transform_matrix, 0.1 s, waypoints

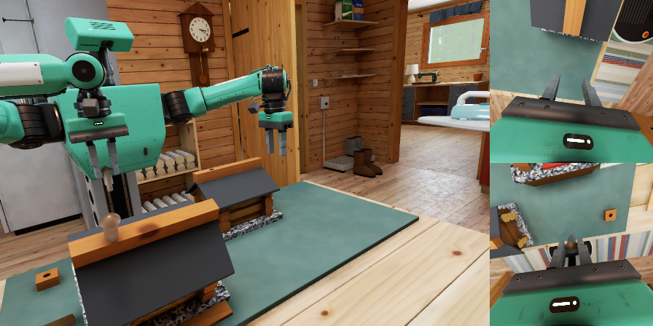R 498 -145 990, 0 0 -100, -9 -100 0, 24. L 536 342 943, 0 0 -100, -100 9 0, 46. Camera 1182 -295 1151, -76 60 -26, 63 77 -8
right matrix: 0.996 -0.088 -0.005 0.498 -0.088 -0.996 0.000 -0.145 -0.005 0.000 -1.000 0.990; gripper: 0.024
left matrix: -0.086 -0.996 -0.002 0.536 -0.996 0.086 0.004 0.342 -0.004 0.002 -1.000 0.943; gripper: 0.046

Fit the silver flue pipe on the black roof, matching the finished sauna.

right matrix: 0.996 -0.084 -0.010 0.508 -0.084 -0.996 0.001 -0.102 -0.010 0.000 -1.000 1.010; gripper: 0.000
left matrix: -0.075 -0.997 -0.002 0.535 -0.997 0.075 0.001 0.341 -0.001 0.002 -1.000 0.943
